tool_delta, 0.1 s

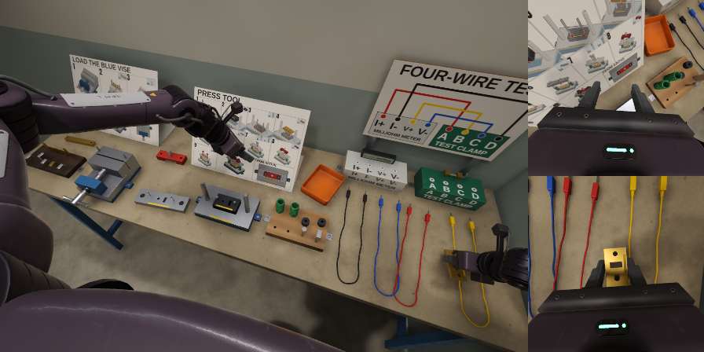R 560 719 237, 9 91 40, 98 0 -21, 40. L -63 575 533, 47 84 28, 52 0 -85, 57. Base. Camera 1617, 0 80 60, 100 0 0

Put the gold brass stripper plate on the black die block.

R487478483487500529490 L500500499500500500500 B500500500
